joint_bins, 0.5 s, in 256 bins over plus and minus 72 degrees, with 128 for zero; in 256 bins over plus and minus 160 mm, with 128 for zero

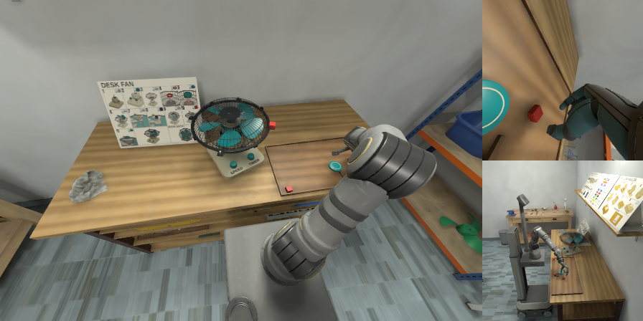R joints 61 23 17 106 -79 17 36, 385 -420 67, -25 -51 -83, 90 -44 0, 21, tips 13 16 104, 13 63 105, 5 36 62. Torso joints 492. Base. Head -9 53. Camera 13 147 606, 60 -9 -79, -15 -99 0

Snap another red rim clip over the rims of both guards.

120 134 119 133 89 126 170 68 128 128 128 128 128 128 128 128 128 128 128 128 128 128 128
